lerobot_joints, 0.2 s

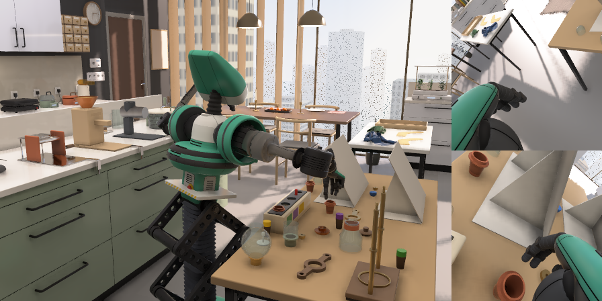R joints 70 76 -75 118 -121 50 -147, 493 -254 866, -1 0 -100, 95 30 -1, 62, tips 15 8 124, 24 85 125, 6 85 126, -10 40 66, -21 39 60. L joints 38 77 18 106 81 -104 12, 415 456 1175, 0 0 -100, -100 0 0, 96, tips 15 12 123, 21 -106 124, 4 -106 125, -13 -107 122, -28 -104 102. Torso joints 235. Base. Camera -929 -1515 1470, 55 81 -21, 82 -57 0
{"right_j1.pos": 69.5, "right_j2.pos": 75.6, "right_j3.pos": -74.9, "right_j4.pos": 118.2, "right_j5.pos": -120.9, "right_j6.pos": 50.2, "right_j7.pos": -147.3, "right_grip.pos": 65, "right_thumb_x.pos": 14.8, "right_thumb_y.pos": 7.9, "right_thumb_z.pos": 124.1, "right_index_x.pos": 23.8, "right_index_y.pos": 85.1, "right_index_z.pos": 124.9, "right_middle_x.pos": 6.0, "right_middle_y.pos": 85.1, "right_middle_z.pos": 125.5, "right_ring_x.pos": -9.8, "right_ring_y.pos": 40.0, "right_ring_z.pos": 65.7, "right_little_x.pos": -21.4, "right_little_y.pos": 39.3, "right_little_z.pos": 59.6, "left_j1.pos": 38.4, "left_j2.pos": 77.5, "left_j3.pos": 17.6, "left_j4.pos": 105.7, "left_j5.pos": 80.7, "left_j6.pos": -104.0, "left_j7.pos": 12.0, "left_grip.pos": 100, "left_thumb_x.pos": 15.0, "left_thumb_y.pos": 12.0, "left_thumb_z.pos": 123.1, "left_index_x.pos": 21.1, "left_index_y.pos": -105.7, "left_index_z.pos": 124.2, "left_middle_x.pos": 4.0, "left_middle_y.pos": -106.2, "left_middle_z.pos": 125.3, "left_ring_x.pos": -12.6, "left_ring_y.pos": -106.9, "left_ring_z.pos": 121.5, "left_little_x.pos": -28.1, "left_little_y.pos": -104.4, "left_little_z.pos": 102.2, "t1.pos": 235.0, "forward.pos": 0.0, "left.pos": 0.0, "turn_left.pos": 0.0}

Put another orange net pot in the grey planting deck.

{"right_j1.pos": 68.4, "right_j2.pos": 75.0, "right_j3.pos": -75.5, "right_j4.pos": 117.2, "right_j5.pos": -122.2, "right_j6.pos": 48.9, "right_j7.pos": -147.0, "right_grip.pos": 65, "right_thumb_x.pos": 14.7, "right_thumb_y.pos": 7.8, "right_thumb_z.pos": 124.1, "right_index_x.pos": 23.8, "right_index_y.pos": 85.0, "right_index_z.pos": 124.9, "right_middle_x.pos": 6.0, "right_middle_y.pos": 85.1, "right_middle_z.pos": 125.5, "right_ring_x.pos": -9.8, "right_ring_y.pos": 39.6, "right_ring_z.pos": 65.5, "right_little_x.pos": -20.8, "right_little_y.pos": 39.5, "right_little_z.pos": 59.0, "left_j1.pos": 38.5, "left_j2.pos": 77.6, "left_j3.pos": 17.5, "left_j4.pos": 105.7, "left_j5.pos": 80.8, "left_j6.pos": -103.9, "left_j7.pos": 12.0, "left_grip.pos": 100, "left_thumb_x.pos": 15.0, "left_thumb_y.pos": 12.0, "left_thumb_z.pos": 123.1, "left_index_x.pos": 21.1, "left_index_y.pos": -105.6, "left_index_z.pos": 124.2, "left_middle_x.pos": 4.0, "left_middle_y.pos": -106.2, "left_middle_z.pos": 125.3, "left_ring_x.pos": -12.6, "left_ring_y.pos": -106.9, "left_ring_z.pos": 121.5, "left_little_x.pos": -28.1, "left_little_y.pos": -104.4, "left_little_z.pos": 102.2, "t1.pos": 235.0, "forward.pos": 0.0, "left.pos": 0.0, "turn_left.pos": 0.0}
